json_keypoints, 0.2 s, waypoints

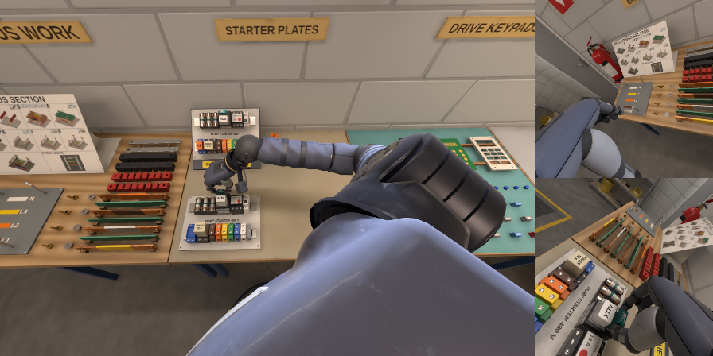R 455 -178 103, 1 0 -100, 67 75 1, 9, tips 16 30 124, 16 63 125, 6 45 63, -10 43 56, -22 42 51. L 494 359 431, 0 0 -100, -100 0 0, 96, tips 15 12 123, 21 -106 124, 4 -106 125, -13 -107 122, -28 -104 102. Base. Head -44 57. Camera 100 -48 727, 39 -37 -84, -69 -72 0
{"right": {"points": [454.3, -178.2, 223.4, 445.6, -188.8, 103.3, 465.1, -167.0, 103.5], "thumb": [16.5, 30.1, 124.1], "index": [16.0, 63.4, 125.3], "middle": [6.5, 45.4, 62.7], "ring": [-9.9, 43.2, 55.6], "little": [-21.7, 41.7, 51.0]}, "left": {"points": [494.1, 358.9, 550.8, 436.0, 358.7, 430.9, 552.0, 358.8, 430.8], "thumb": [15.0, 12.0, 123.1], "index": [21.1, -105.6, 124.2], "middle": [4.0, -106.2, 125.3], "ring": [-12.6, -106.9, 121.5], "little": [-28.1, -104.4, 102.2]}, "base": [0.0, 0.0, 0.000], "head": [-0.768, 1.003]}

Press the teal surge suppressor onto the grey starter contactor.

{"right": {"points": [454.1, -178.7, 215.3, 448.0, -186.1, 95.3, 461.3, -171.1, 95.4], "thumb": [19.5, 61.1, 111.1], "index": [21.0, 33.4, 111.3], "ring": [-9.9, 43.2, 56.6], "little": [-21.2, 41.1, 51.8]}, "left": {"points": [494.6, 358.7, 550.8, 436.4, 358.5, 430.9, 552.4, 358.6, 430.8]}}
